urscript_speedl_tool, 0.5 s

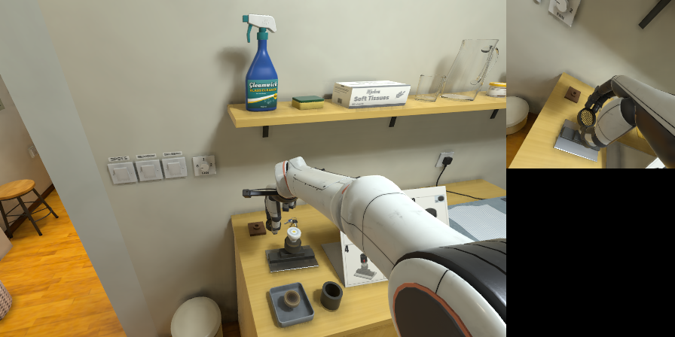R 71 538 611, 0 100 0, -4 0 100, 44, tips 22 34 176, 34 100 178, 9 99 178, -14 60 80, -31 59 72. Base. Camera 1599, 0 48 88, 100 0 0

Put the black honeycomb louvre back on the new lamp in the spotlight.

speedl(in_tool([-0.130, -0.012, 0.011, 0.00, 0.00, 0.00]), a=5)
rq_move(199)
set_thumb([0.000, 0.000, 0.000])
set_index([0.000, 0.000, 0.000])
set_middle([0.000, 0.000, 0.000])
set_ring([0.000, 0.003, -0.001])
set_little([0.000, 0.000, 0.000])
set_base([0.000, 0.000, 0.000])
